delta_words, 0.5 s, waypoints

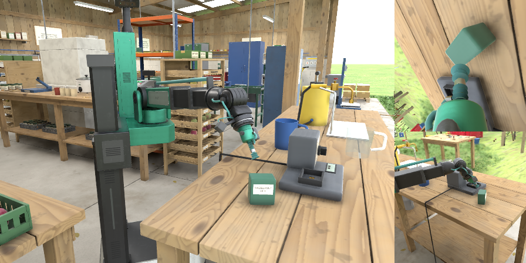R 167 269 753, 29 82 -49, -69 53 49, 40. Camera 393, 0 24 97, 100 0 0

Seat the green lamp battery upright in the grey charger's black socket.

R right 13 down 22 near 22 tipaway 22 tipleft 13
